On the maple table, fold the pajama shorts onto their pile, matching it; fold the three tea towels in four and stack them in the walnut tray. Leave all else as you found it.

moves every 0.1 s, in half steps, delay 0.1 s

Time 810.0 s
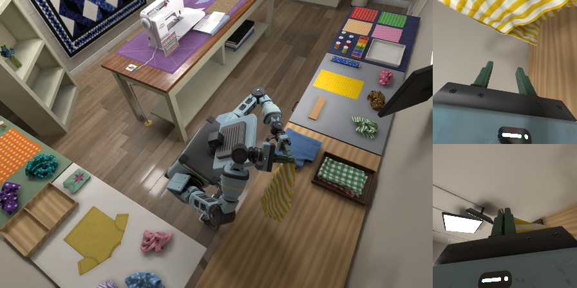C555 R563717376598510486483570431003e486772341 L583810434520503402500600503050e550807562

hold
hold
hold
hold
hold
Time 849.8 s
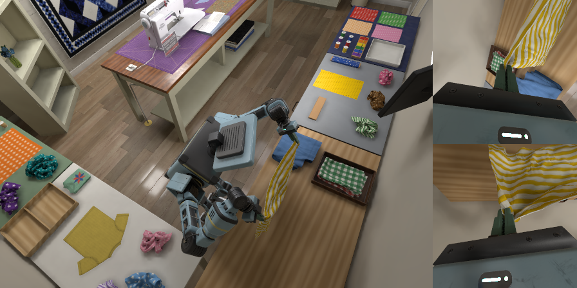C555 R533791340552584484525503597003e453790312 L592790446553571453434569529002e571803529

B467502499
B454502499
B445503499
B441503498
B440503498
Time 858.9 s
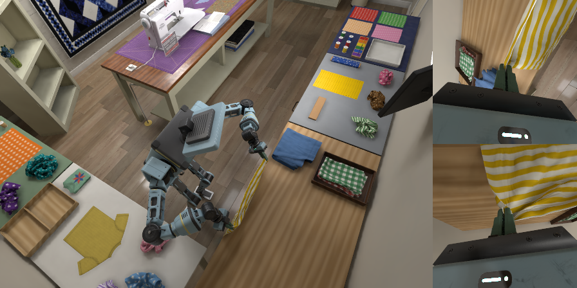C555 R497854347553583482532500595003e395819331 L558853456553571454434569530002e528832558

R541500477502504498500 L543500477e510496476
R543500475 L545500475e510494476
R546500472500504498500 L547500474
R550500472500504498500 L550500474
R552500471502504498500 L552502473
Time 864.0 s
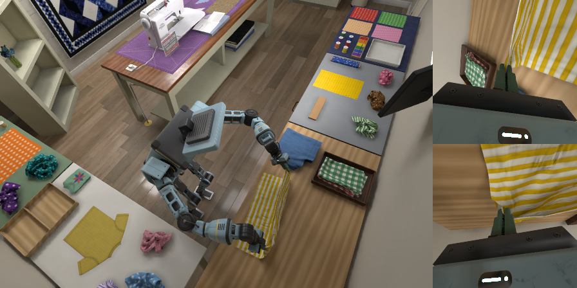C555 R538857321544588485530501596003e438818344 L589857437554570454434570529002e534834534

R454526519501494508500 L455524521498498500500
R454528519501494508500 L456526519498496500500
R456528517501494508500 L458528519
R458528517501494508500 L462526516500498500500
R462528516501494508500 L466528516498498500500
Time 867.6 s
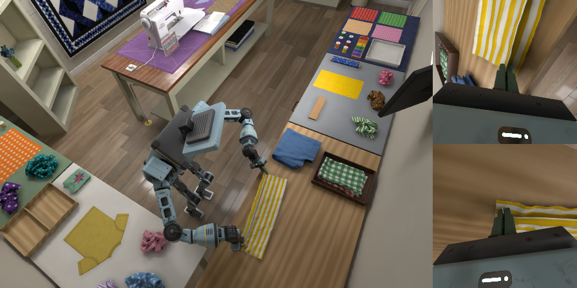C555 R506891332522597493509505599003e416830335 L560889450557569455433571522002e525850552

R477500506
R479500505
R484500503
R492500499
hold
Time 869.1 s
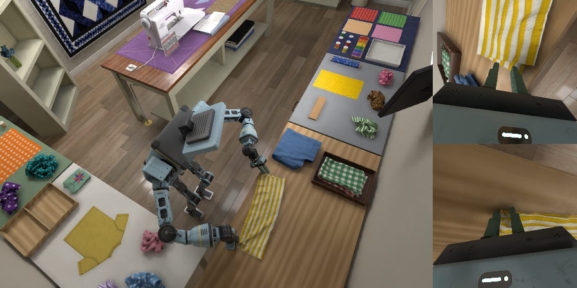C555 R499891332522597494509504599025e409829333 L560887450557568455433571522026e525849553

R483492505 L487500510500500500503
R483490505 L485498510
R485490504500500502505 L485498508
R489486508500502502500 L481494505499498506500
R492478513500504502504 L474488502498494512506
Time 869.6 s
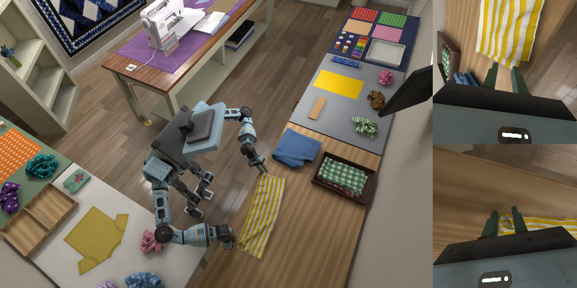C555 R495889333521598494509504599030e406828333 L556887453557568455432571521029e524849555

R497470519503506504500 L467478497499488518500
R499466520505508505505 L458472490498486525504
R500466522505510505500 L458468489498484527500
R501468522503508506500 L460470490498484527500
R503474518503506504500 L470476491497486521500
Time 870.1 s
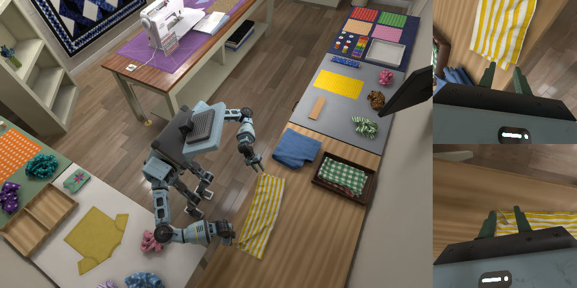C555 R494881338518598495516502599039e407825333 L547881452549577459419558512039e526848551

R502482514503504504500 L481484493498490514500
R501492506500504502500 L489492496501496508500
R500498502
R498500500500500500500 L500500500
hold
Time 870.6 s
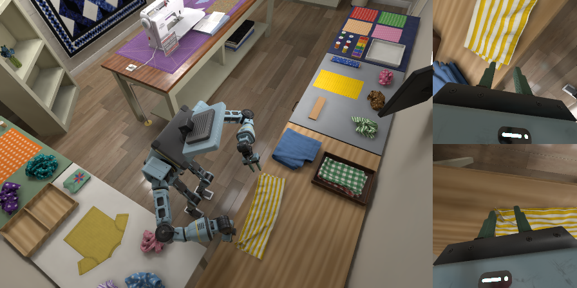C555 R494877341515599495519502598039e409824333 L542877450542582462412548506039e528847546

hold
L507506495504504499500
L515512490510508498500
L521518482518512499500
L527524478526516498500
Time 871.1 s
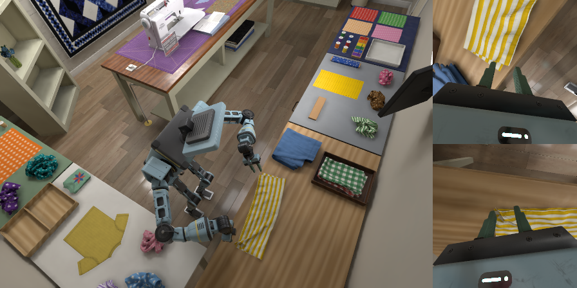C555 R494877341515599495519502598039e409824333 L544878449542583464413548510039e529847545

L531526477528518500500e516484451
L531526477526518500500
L525520482520516499500
L516514487514512500500
R500500500 L507506495508506501500
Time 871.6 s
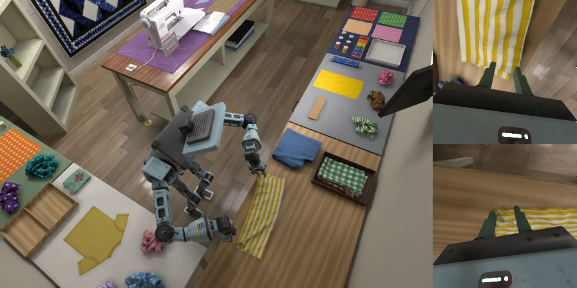C555 R494877341515599495519502598039e409824333 L551884443537590477417543534039e532844532

hold
hold
L500500500
hold
L500508500
L500514500
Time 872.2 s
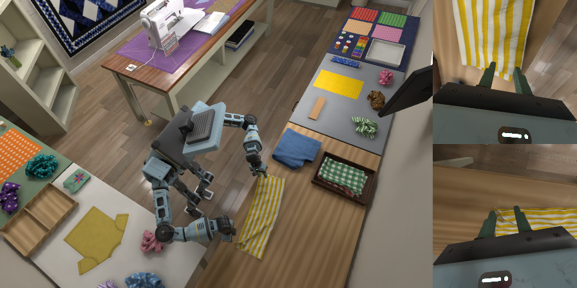C555 R494877341515599495519502598039e409824333 L552885442537591480417542538039e532844531

L500518500
L500518500
L500512500
hold
hold
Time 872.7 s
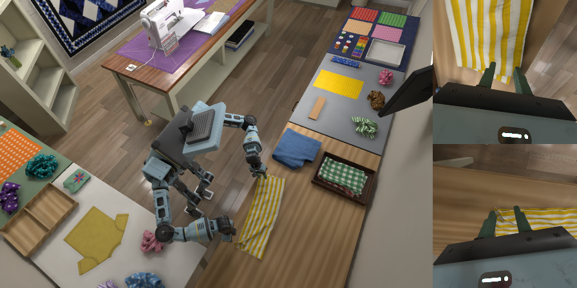C555 R494877341515599495519502598039e409824333 L552889442537591480417542538039e531846531

hold
L500502500
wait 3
L500504500
hold
hold
L500506500
hold
hold
L502506502500500500503
L505506503500500500503
L507506509
L510506513
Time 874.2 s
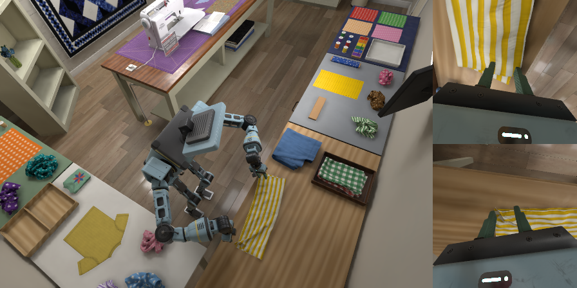C555 R494877341515599495519502598039e409824333 L553889443537591479417542538041e531846531

L512506514
L515506516
L515506516
L515506516
L513506516
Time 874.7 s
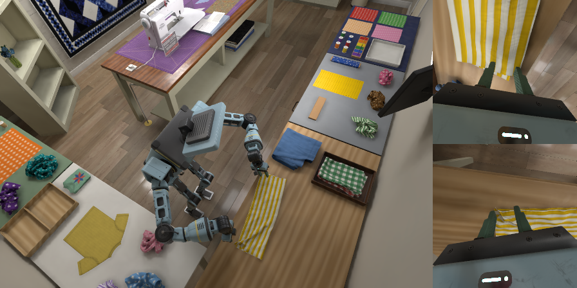C555 R494877341515599495519502598039e409824333 L555889446536591479417542538041e531845534

L512506514
L510506511
L507506507
L505506505
hold
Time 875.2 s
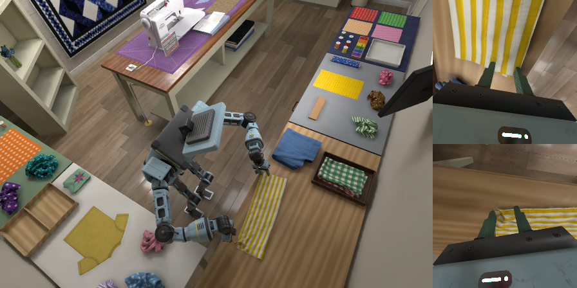C555 R494877341515599495519502598039e409824333 L557889448536591479417542538041e531845537

hold
hold
R503500504 L502496502
R506500509500500502503 L502488502
R507500517503502504500 L502476500
R508500523503504504500 L500472500
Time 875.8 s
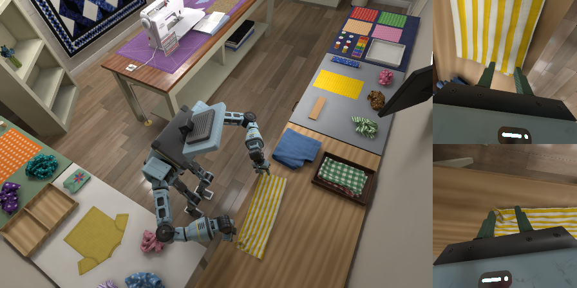C555 R495877342514599496519502598042e410824333 L558887449537591480417542538041e531844537

R511500531503504506500 L496474499498498500500
R514500536503504506504 L493480497498494502500
R517498542503504508500e536494510 L487484494497488505500
R517498544503504508503e540492512 L480484491495482505504
R520498547503504508500 L474486490493478507500
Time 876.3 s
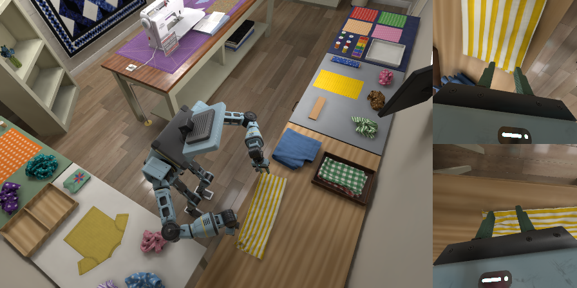C555 R498876351509600498523500597049e417824335 L556881448536591480414541531041e532842536

R518500550504506510500 L470488489493476507503
R520498549504506510500 L468488487491476507500e501500482
R520500549504504510505 L465490485491474509500
R520500547503504508500 L466492487493474509500
R517500546503506508500 L465496485493474509504
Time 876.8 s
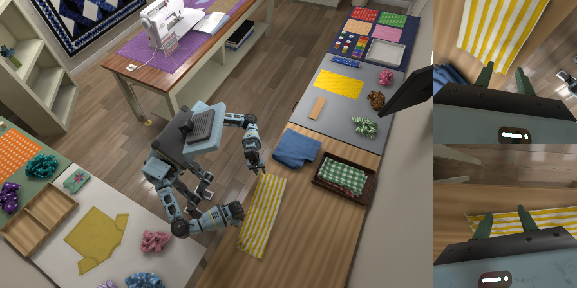C555 R504876366500600501528499596054e431824341 L546878444533592482406535505048e532844530

R517500544503504508500 L465498485493476507500
R516500540503504506503 L465498485493478507500
R514500536501504506500 L463498484493476507500
R514500536501504506500 L461498482493476507504
R516502536503502506500 L459498482493476507500
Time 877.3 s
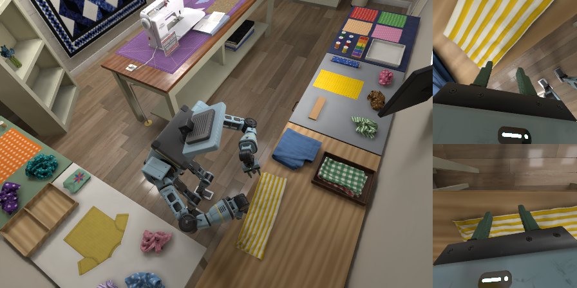C555 R508876377493600503532499595057e440824346 L536877440531593483406528482056e531847523

R514502536503502506503 L456500481493476507500e499498470
R514502538503504506500 L454500479493476509500e503486469
R516502538501504506500 L454498479495474509503e503482469
R516504538501504506500 L454500481495474507500e501484465
R516504538503504506503 L456500481493476507500e501482469
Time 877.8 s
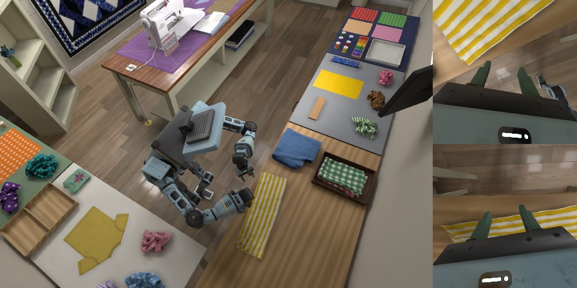C555 R513877387488599505535499594060e448824353 L524877435529594485411520458059e531845514

R514506538503502506500 L458500480493476507500e501482469
R516502538503502506500 L458500480495474507503e501480467
R514504536501504506500 L458500480495474507500e501480467
R514504534501504504503 L458500480493474509500e499480468
R514504534503502504500 L458502480493470509500e497482466
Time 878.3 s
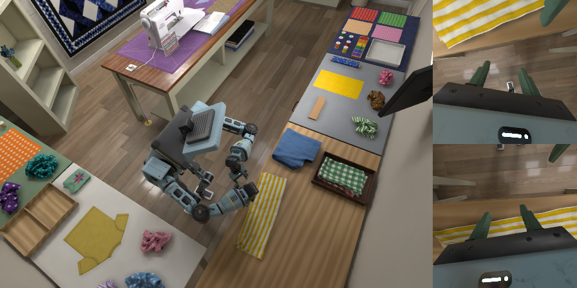C555 R517878397483598507538500592066e455826360 L513877429526595486423512437062e531840506

R513504532503502504500 L456504479495468509504e494482460
R513504530501502504500 L454506477495468507500e491482457
R512504526501502504500 L456504479495470507500e491480459
R510502523501502504500 L458504480495470507500e492480463
R507502521501502504503 L463504482495472507500e490480465
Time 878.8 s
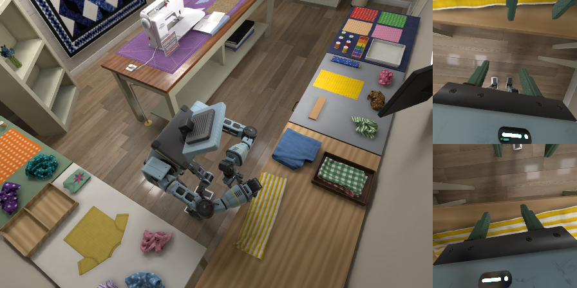C555 R520879404480598509540500592066e460826366 L502878424524596488441505419066e530836497

R507502517 L467504483497476507500e489492471
R506504515502502502500 L471504486499480504503e488504474
R506502509 L480504491499486504500e489508482
R503500506 L487502494498490502500
L495500497
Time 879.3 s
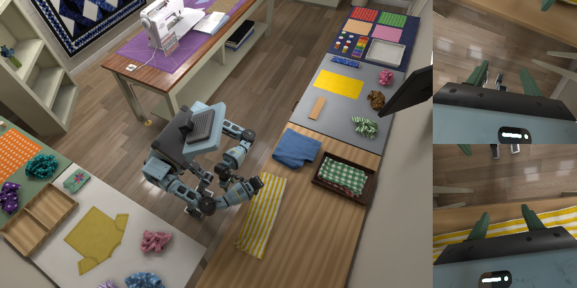C555 R521879408478597510541500591069e463827370 L495879420522597490458500409069e527834489

L498500498
R500500500
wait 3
B504499500
B514498500
B527496500
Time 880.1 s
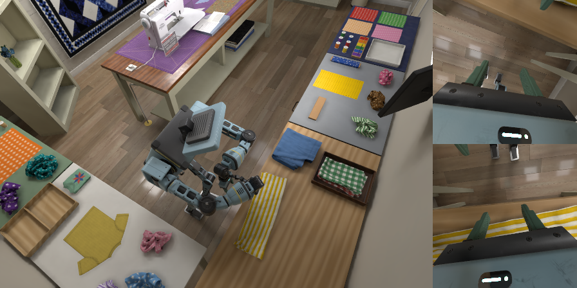C555 R522879408478597510541500591069e463826370 L494879420522597490459500409069e527834488

B541493500
R505504495500500502500 B551491499
B558490499
B560490499
R500500502 B558490500
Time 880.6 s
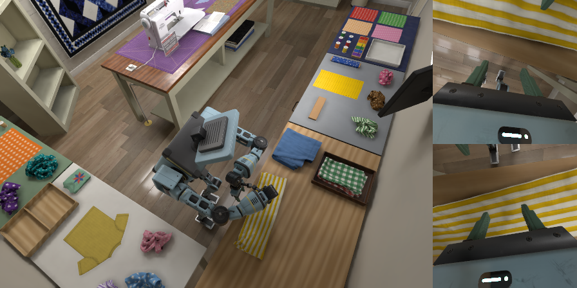C555 R545879389478597510541500591069e486826352 L517879401522597490459500409069e550834470

B552491500
B542493500
B530495499
B516497500
hold
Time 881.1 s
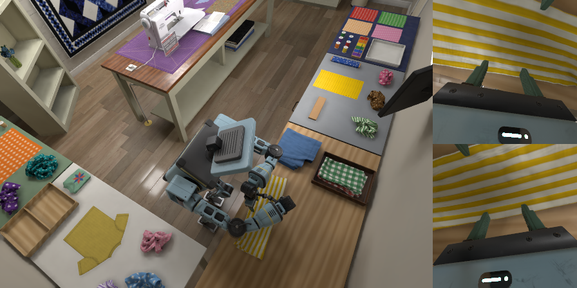C555 R561880376477597510541500591069e502826339 L534879388522597490459500409069e566834456

hold
hold
hold
hold
hold
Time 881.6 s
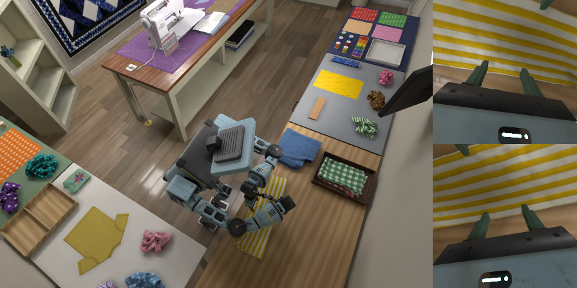C555 R560879377478597510541500591069e502826339 L533879389522597490459500409069e565834457

hold
R500506500 L500506500
R502516500 L502514500
R502526500 L502522500
R500530502 L502528502
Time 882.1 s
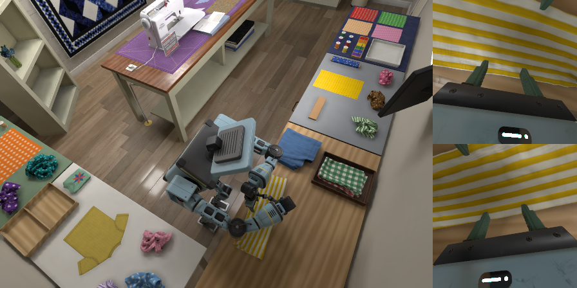C555 R561881376478597510541500591069e502827339 L534881388522597490459500409069e565835457

R500534502 L502532502
R502534500 L504530501
R502526500 L502524500
R502518502 L502518500
R500510502
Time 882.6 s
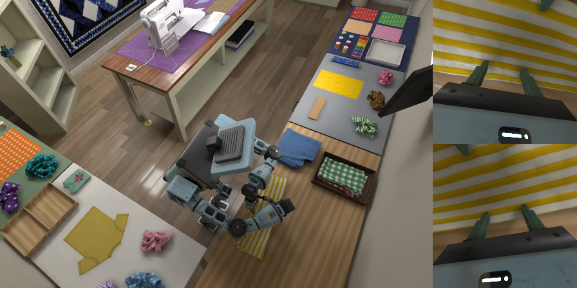C555 R561889377478597510541500591069e502831340 L534888389522597490459500409069e565839458

R500504500500498500497
R500500498500500500509 L500500500
hold
hold
hold
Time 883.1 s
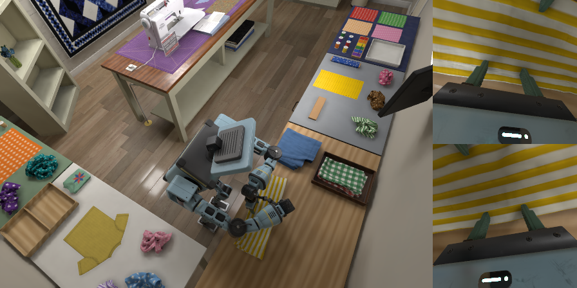C555 R561890377478597510541500591068e502832341 L534889389522597490459500409069e565840458

hold
hold
hold
R500500502
R498500502
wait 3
R500506500 L500506500
R500512500 L500512500
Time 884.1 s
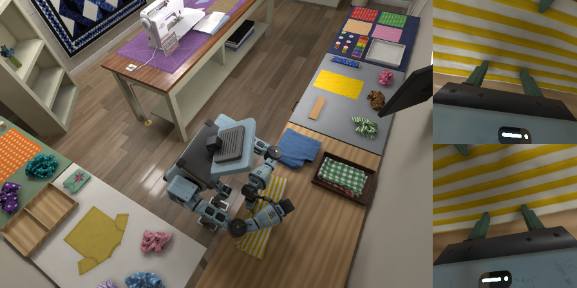C555 R561890377478597510541500591068e502832341 L534889389522597490459500409069e565840458

R500516500 L500516500
R500516500 L500514500
L500508500500498500497
L500506500500500500508
R500510500
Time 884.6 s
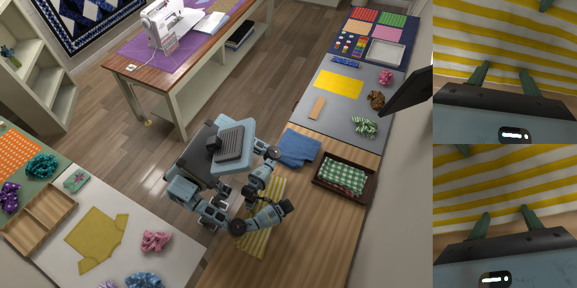C555 R561892377478597510541500591068e502833341 L534892389522597490459500409067e564841458

hold
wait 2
R500510500500498500490 L500506500500500500490
L500506500500500500490
hold
hold
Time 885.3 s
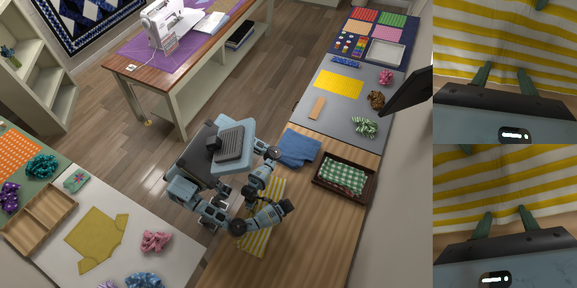C555 R561892377478597509541501591058e502833341 L534892389523597490459500409057e564841458

R498510500502500500490 L500506500500500502490
R498510500502500500490 L500506500500500502490
L502506500500500500503
hold
R500508500500500502490 L500506500500500500490
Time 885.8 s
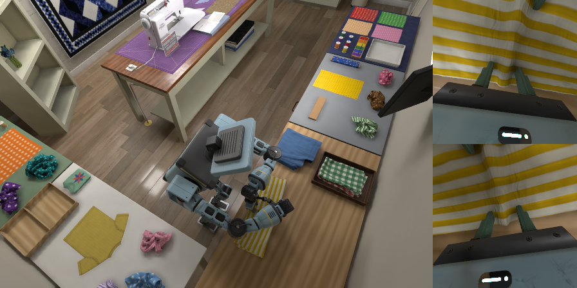C555 R561892377478597510541500591048e502833341 L534892389522597490459500409049e565841459

R500508500500500502490 L500506502500500502490
hold
hold
R498508500500500500490 L502506500500500500490
R498508500500500500490 L502504500500500500490
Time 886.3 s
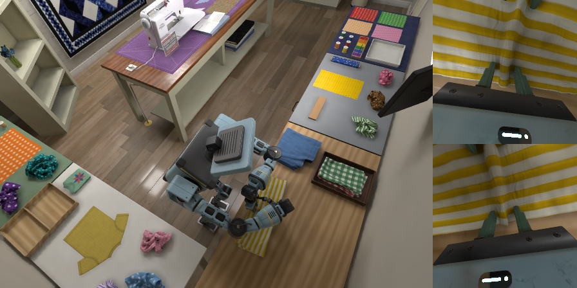C555 R561892377478597509541500591039e502833341 L534892389522597490459500409040e565841459

L502504500500500500490
R500508498500500500503
R500508498500500500490 L500504500500500500490
R500508498500500502490 L500504500500500500490
hold
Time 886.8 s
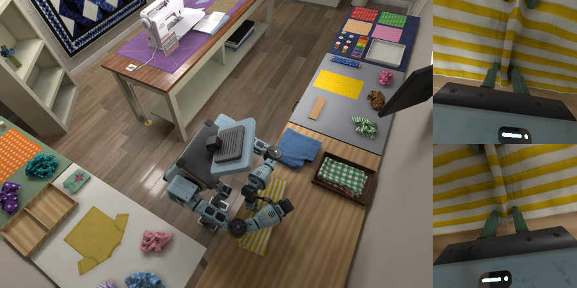C555 R561892377478597509541500591025e502833341 L534891389522597490459500409025e565841459

hold
R498508498500500500490 L500504500500500500490
R498508498500500500490 L500504500500500500490
hold
R500508500
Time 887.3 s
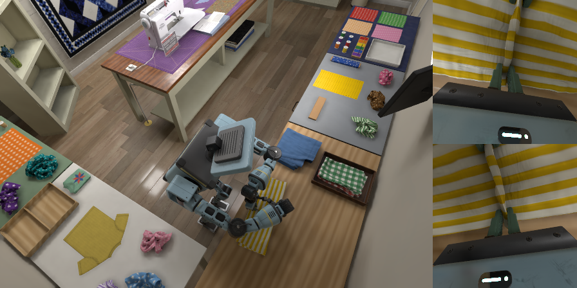C555 R561892377478597509541500591012e502833341 L534892389522597490459500409013e565841459

R500508500500500500494 L500504500500500500493
R500508500500500500494 L500504500500500500493
L500504500500500502495
L500504500500500502495
hold
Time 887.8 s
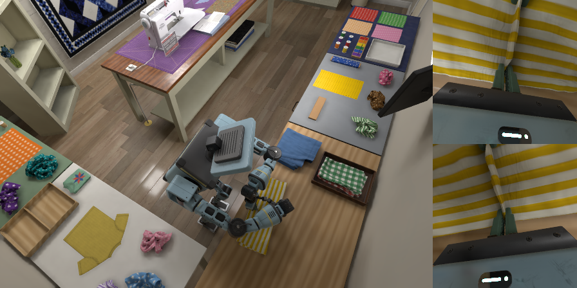C555 R561892377478597509541500591005e502833341 L534891389522597489459499409004e565842459

hold
L500504500502500500500
L500504500502500500490
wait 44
R500504500 L500502500
R500500500 L500500500
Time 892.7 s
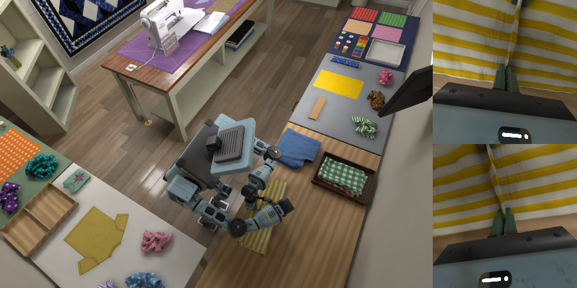C555 R561892377478597509541500591005e502833341 L534891389523597490459500409004e564841459

R500498500 L500496500
R500496500
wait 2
L500500500
hold
R500498498 L500498500
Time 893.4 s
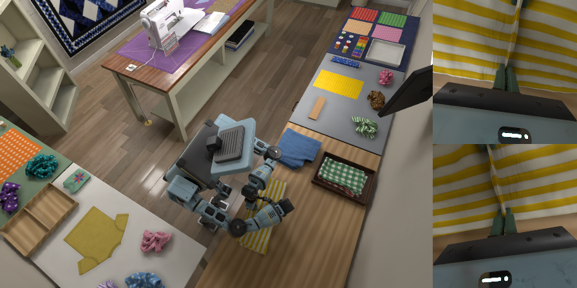C555 R561892377478597510541500591005e502833341 L534891389522597490459500409003e565841458

R500492500 L500492502
R500486500 L498486502e504486499
R500484500 L500484500
R500484500 L500484500
R500490500
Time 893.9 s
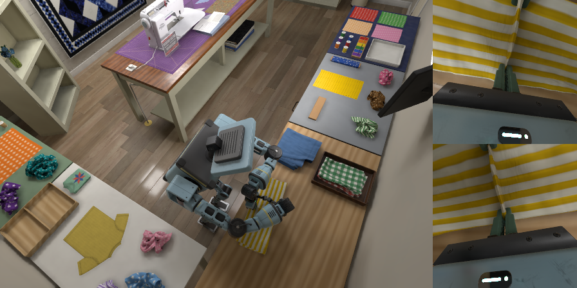C555 R561889377478597509540500591005e502831340 L534888389522597490459500409003e565839458

hold
L500500500
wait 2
R500496500 L500496500
R500490500 L500492500
R500482500 L500484500
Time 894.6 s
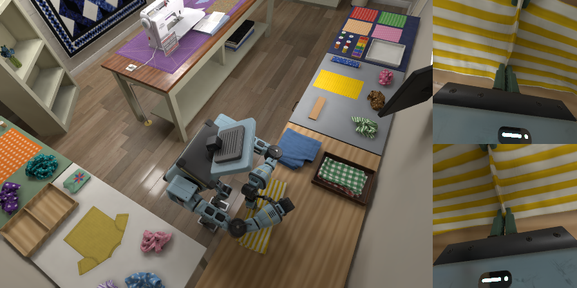C555 R561887377478597510541500591005e502831340 L534886389522597490459500409003e565838458

R498476500 L500480500
R498470500500502500500 L500476500
R500468500 L502472500
R502464498 L504466499500502500500
R502458498 L504460499e508460499
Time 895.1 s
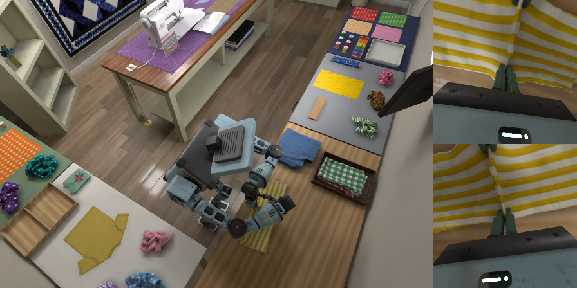C555 R561880377478597510541500591005e502827339 L535880389522597490459500409003e566836458

R502448500500502500500 L504452499500502498500e510440496
R502442500 L504444501e508440499
R504436497500502498500 L504436501500502498500e506434499
R506434497498504498500e502454500 L508432499e505434505
R506436497e500446502 L506434499500502498500e501444504
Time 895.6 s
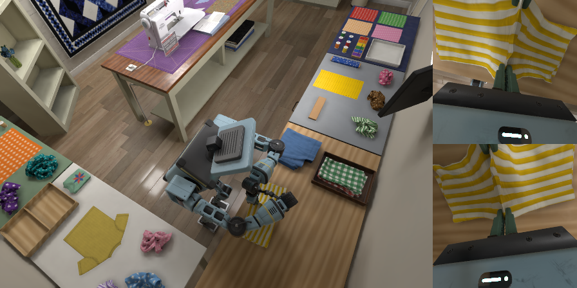C555 R562863376479597510543500590005e503817339 L536863389523597489457500410003e568818457

R506436499500502498500e501450504 L506438501498504498500e499446506
R504446499500502498500e499456504 L506444501e499442508
R504454497e499456504 L506452499e495452505
R502466498 L504464499
R502476500 L502478500500502498500
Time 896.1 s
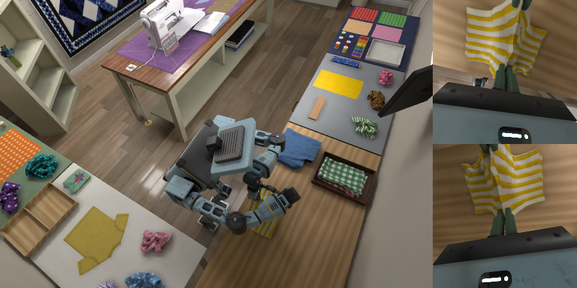C555 R563850376481598509545500589005e503807340 L537850389524596488455500411003e568807459

L502490500
R500498500500502498500
hold
R500500500500500500500
hold
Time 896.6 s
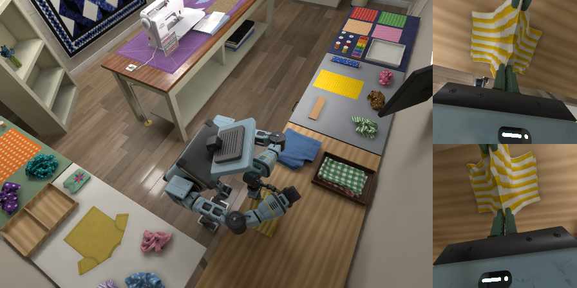C555 R563848376482598510546500589005e502805340 L538848389525596487455500411003e568805459

hold
R504492497500502500500 L502492502500502500500
R506480497500504498500 L506480501500504500500
R510466496500508498500 L513466504500506498500
R514456496498510498500e499462516 L519456505499510496500
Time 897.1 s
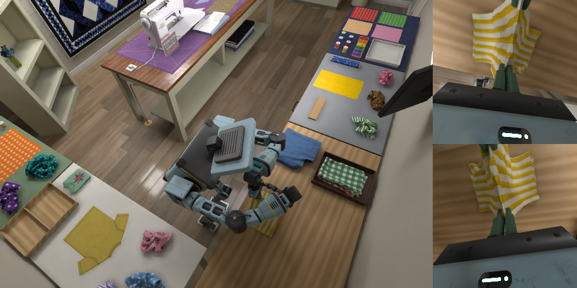C555 R564845375482598510547500588005e502804341 L538845389524596487453500412003e568804459

R519444493497512496500e500450522 L525446506499514496500
R521438491499516496500 L529440505499516496500e500454528
R521438493499518496500 L529438505497516494500e497442535
R521444491499518494500 L532442507497518494500e499458535
R517452493499518494500 L530450507499518494500
